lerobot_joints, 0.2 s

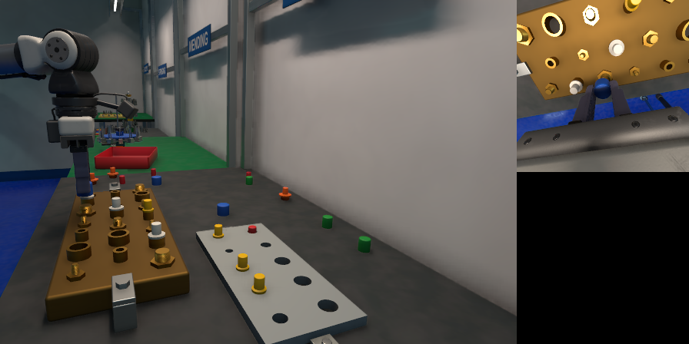R joints -90 97 79 120 78 96 150, 601 200 89, 1 0 -100, -3 -100 0, 25. Torso joints 584. Base. Camera 623 -459 256, 43 87 -23, 90 -44 3
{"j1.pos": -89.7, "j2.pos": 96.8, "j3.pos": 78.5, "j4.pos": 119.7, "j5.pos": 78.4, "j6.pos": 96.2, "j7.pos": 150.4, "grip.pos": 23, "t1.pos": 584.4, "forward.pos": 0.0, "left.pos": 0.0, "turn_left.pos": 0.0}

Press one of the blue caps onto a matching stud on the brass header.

{"j1.pos": -89.7, "j2.pos": 96.3, "j3.pos": 78.9, "j4.pos": 120.5, "j5.pos": 78.7, "j6.pos": 95.7, "j7.pos": 150.1, "grip.pos": 0, "t1.pos": 584.4, "forward.pos": 0.0, "left.pos": 0.0, "turn_left.pos": 0.0}
